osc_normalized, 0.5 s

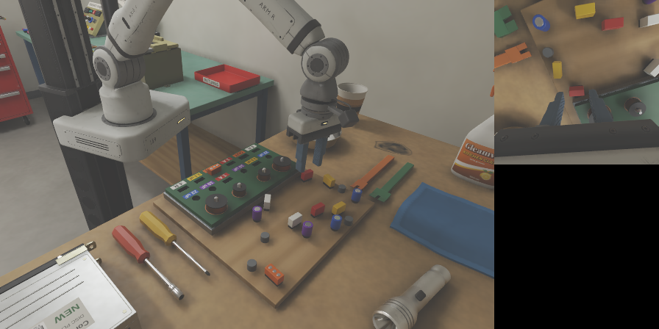R 655 -115 61, 0 0 -100, -58 -81 0, 39. Camera 743 -713 443, -30 77 -55, 92 38 2

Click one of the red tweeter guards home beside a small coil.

[-0.003, 0.003, -0.141, 0.000, 0.000, 0.000, 0.30]
